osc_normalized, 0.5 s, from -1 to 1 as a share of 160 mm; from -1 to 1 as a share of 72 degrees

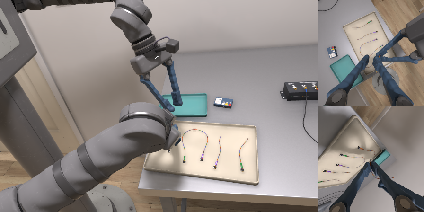R 572 -101 84, 7 71 -70, -76 49 43, 1. L 584 -63 138, 31 -21 -93, -70 -71 -7, 13. Camera 663 -581 548, -18 77 -61, 98 10 -15

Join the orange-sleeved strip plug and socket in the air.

[-0.126, -0.115, -0.024, 0.029, 0.255, -0.073, 1.00, -0.056, -0.046, -0.168, 0.087, 0.057, -0.205, 0.79]
